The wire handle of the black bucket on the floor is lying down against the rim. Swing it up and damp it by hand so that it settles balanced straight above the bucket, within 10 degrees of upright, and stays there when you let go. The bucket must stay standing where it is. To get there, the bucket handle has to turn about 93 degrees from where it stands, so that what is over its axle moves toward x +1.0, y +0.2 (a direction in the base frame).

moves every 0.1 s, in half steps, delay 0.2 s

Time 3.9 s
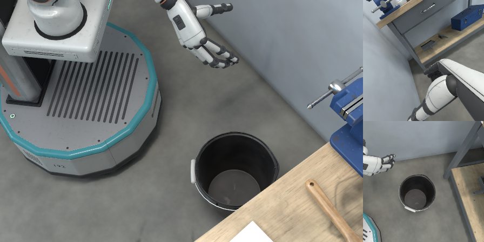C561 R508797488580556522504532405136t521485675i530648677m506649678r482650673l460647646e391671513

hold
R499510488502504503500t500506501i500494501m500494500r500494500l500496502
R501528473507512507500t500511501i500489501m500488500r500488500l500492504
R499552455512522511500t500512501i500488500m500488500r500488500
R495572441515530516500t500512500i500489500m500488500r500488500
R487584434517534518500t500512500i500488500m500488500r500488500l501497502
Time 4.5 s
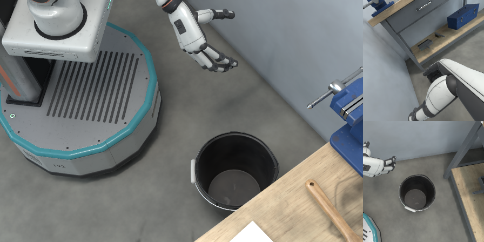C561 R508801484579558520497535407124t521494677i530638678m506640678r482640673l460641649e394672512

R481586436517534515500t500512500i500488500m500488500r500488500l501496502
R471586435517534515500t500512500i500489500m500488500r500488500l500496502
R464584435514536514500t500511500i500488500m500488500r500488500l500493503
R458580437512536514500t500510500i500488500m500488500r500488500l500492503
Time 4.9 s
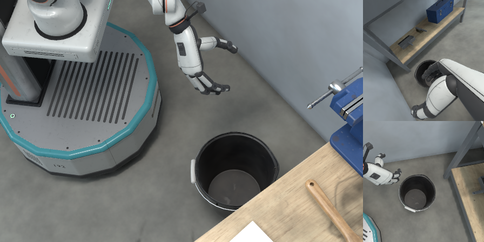C561 R505820470575565509470546416093t521509677i530623678m506624678r482624673l461636651e410677507

R453578440512536514500t500510500i500489500m500488500r500489500l500490503
R450576442512538514500t500509500i500495500m500495500r500495500l500490501
R448576443512538514500t500498500i500499500r500496500l500488500
R448578443509538513500t500506499i500494499m500497499l500487500
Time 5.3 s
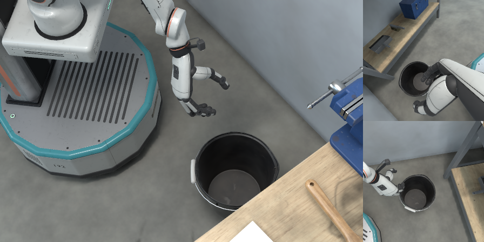C561 R495838455569572497445550433064t521523677i530608678m506608678r482609673l461625655e422684499

R448580443509538513500t500501500i500498500m500498500l500500499
R449578445511538512500t500499500m500500501l500499500
R449578445509538511500t500509499i500496500m500497500l500496500
R451572448508536509500t500502500i500501500m500499500l500496500
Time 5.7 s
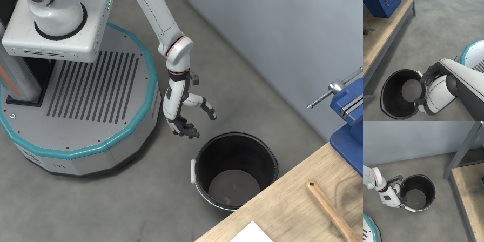C561 R483856442559579485424548456058t521526676i530605678m506606678r482607673l461615655e432694489

R453566454508532509500t500506499i500498499m500498499l500497500
R462550465507526507500t500497501i500503500m500501500
R471536474505520504500
R483518485502510503500
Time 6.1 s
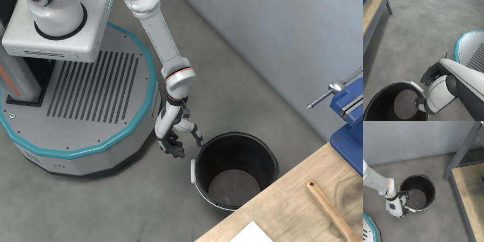C561 R472873431548584477413545481052t522531676i530603677m506605678r482607673l461610655e438707477

R492506496501504502500t500499500
hold
hold
hold
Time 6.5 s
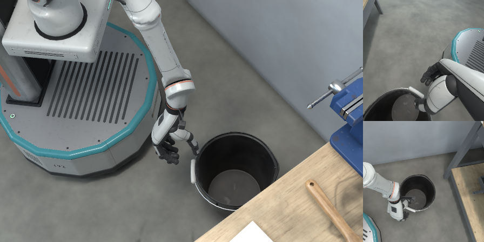C561 R469876428546585475411544489057t521527677i530606678m506606678r482607673l461610655e439712473

hold
hold
R500496500
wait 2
R500502500
R507512503
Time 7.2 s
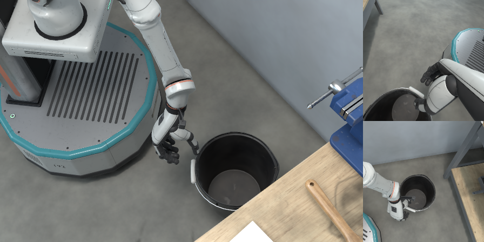C561 R469876428545585475411544488057t521527677i530606678m506606678r482607673l461610655e439711473

R513524506501498502500
R516540506
R518552505502498499500
R518562505502500499500
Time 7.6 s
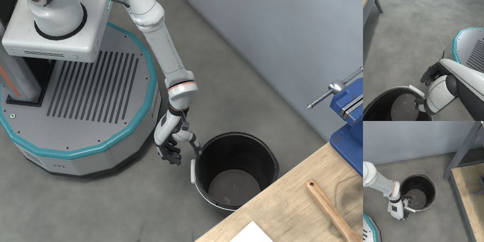C561 R471880429545586476411543488057t521527677i530606678m506606678r482607673l461610655e441714473

R515568504503500501500
R507568503
R503564501502500499500
R504554499
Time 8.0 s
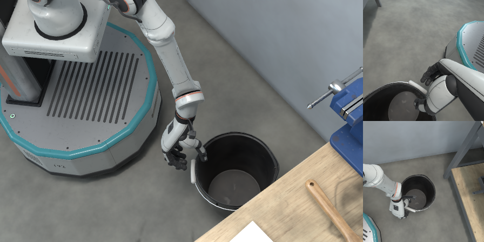C561 R475895430545587477411543488057t521527677i530606678m506606678r482607673l461610655e447727471

R510542501
R517528501
R520510501
R516488502
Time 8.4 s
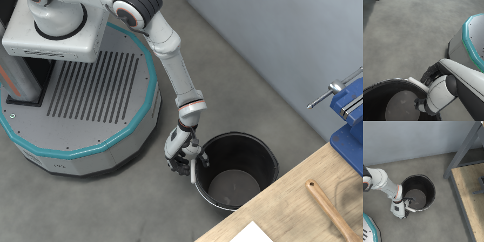C561 R477907430545586478411544489057t521527677i530606678m506606678r482607673l461610655e450739469

R510470501
R504462499
R500462500
R500458500
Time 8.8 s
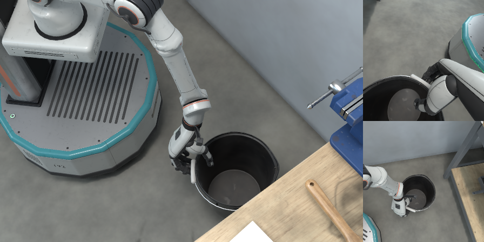C561 R480903430545586478411544489057t521527677i530606678m506606678r482607673l461610655e450738471

R500454500498500501500
R504452499
R510450501i500499500
R518446502497502502500
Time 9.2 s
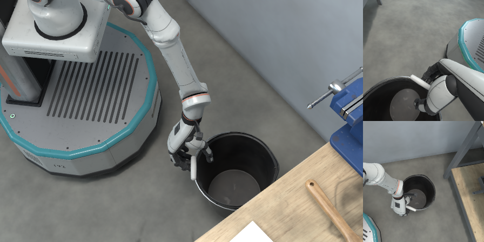C561 R480894430545587477411543488058t521527677i530607678m506606678r482607673l461610655e449730472

R526446502495502503500
R535444503494502506500i500498500
R544444502493502507500
R554446502491502508500
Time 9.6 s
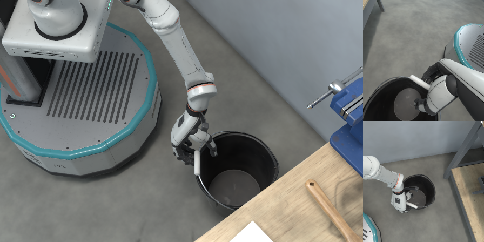C561 R484883430542587475409541488058t521527677i530607678m506606678r482607673l461610655e447722476

R560452503489502509500
R560460503488502508500
R554470502490502507500
R546482501491502504500
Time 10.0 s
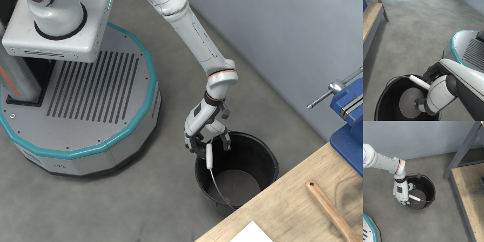C561 R496871430536588468407534487057t521527677i530606678m506606678r482607673l461610655e449720482

R539488501491500501500
R530494502493498500500
R523496499494498499500i500501500
R512498499
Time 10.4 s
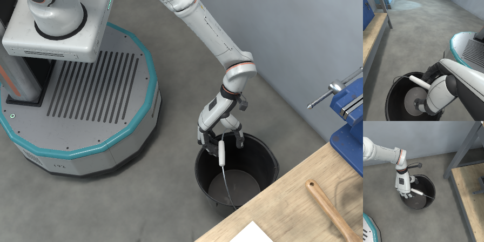C561 R505868430532587462405529486057t521527677i530605678m506606678r482607673l461610655e453725486

hold
R500498500499500498500
hold
hold
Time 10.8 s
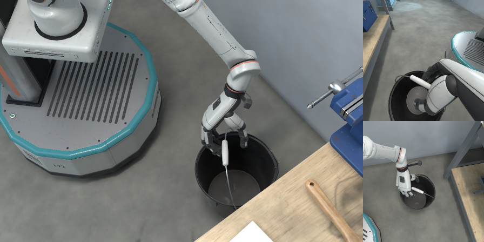C561 R507868430533586461406529485057t521527677i530606678m506606678r482607673l461610655e454726487

R503498501t500503500i500497500m500497500r500497500l500497500
R507496500497500499500t500509500i500491500m500492500r500491500l500491500
R508496502t500512500i500488500m500488500r500488500l500488500
R508496502t500511500i500487500m500488500r500488500l501488500
R507496500t500511500i500488500m500488500r500489500l501489500
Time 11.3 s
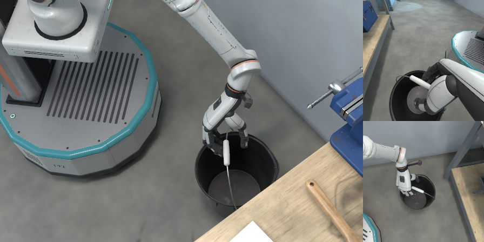C561 R508867430533585460406530485050t521531677i530603678m506602678r482602673l460605655e454727487

R504498499499498498500t500501499i500498499m500499499r500494500l500494500
R503498501t500503499i500497499m500499499r500496500l500496500
Rt500503499i500498499m500499500
Rl500499500
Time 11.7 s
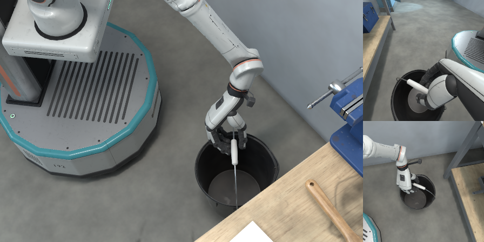C561 R510867430534585460406530484024t522544677i530589678m506589678r482588673l461591655e455727488

Rt500501501i500498501m500498501
Rt500499500i500501500m500501500
Rt500502500i500499500m500499500
Rr500501500l500501500
R500496500t499487503i500513504m500513503r499515503l498514502
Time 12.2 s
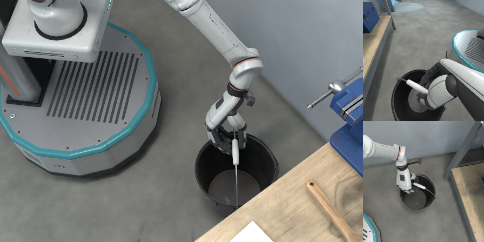C561 R510867430534585460406530484021t522546676i530587678m506588678r482586673l461589655e455727488

R498494501t499460504i500541504m500533504r499537504l495537500
R497488502t501449500i500548500m500550501r500556499l496548493
R494482506t501456495i500537496l501531492
R492466510t500475495i500522495m500522497r501523496l504517492
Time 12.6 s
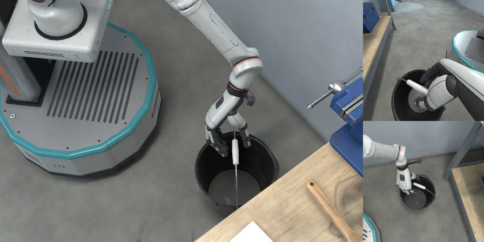C561 R510866430534585460406530484075t521518681i530617683m506613682r481615677l456619657e455727488

R487450513498500501500i500512497m500513497l503509495
R485434517i500505499l502505497
R481426522497500499500i500501500
R479422523r500501500
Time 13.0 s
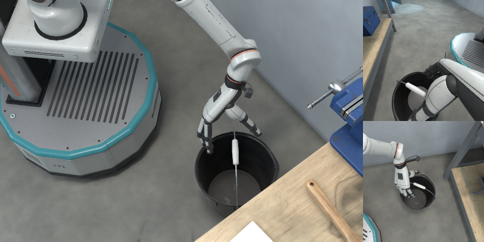C561 R508858432534584459406530483136t521484675i530649677m506647678r482649673l460646647e452720490

R481426522496500501500l500502499
R487442516496498501500
R491458511l500501500
R494476506l500499501
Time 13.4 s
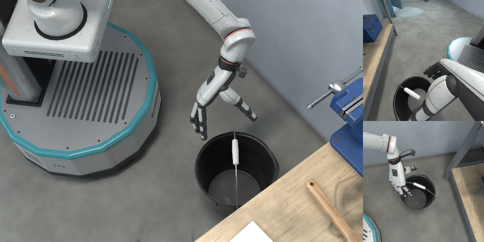C561 R504842437535583457406530481136t521484675i530649677m506649678r482650673l460647646e445707494

R497492502l500499500
hold
hold
Rl499504498
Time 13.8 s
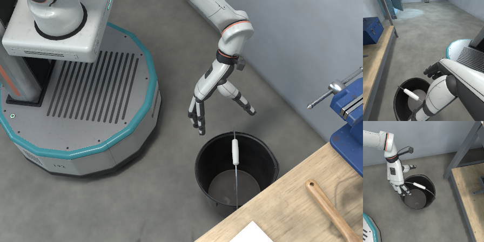C561 R503838438535583457406530481136t521484675i530649677m506649678r482650673l461644647e442703496

hold
hold
hold
hold
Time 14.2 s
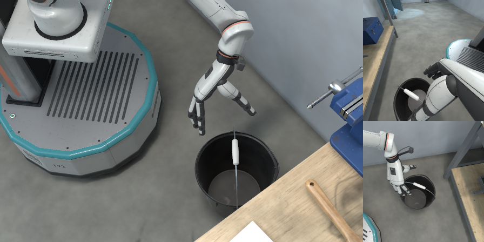C561 R503838438535583457406530481136t521484675i530649677m506649678r482650673l460647646e443703496

hold
hold
hold
hold
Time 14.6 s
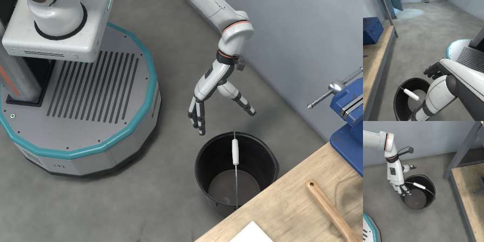C561 R503838438535583457406530481136t521484675i530649677m506649678r482650673l460647646e443703496

hold
hold
hold
hold
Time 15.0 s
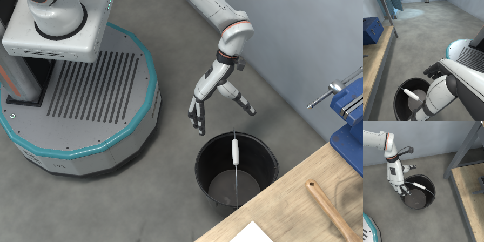C561 R503838438535583457406530481136t521484675i530649677m506649678r482650673l460647646e443703496

done
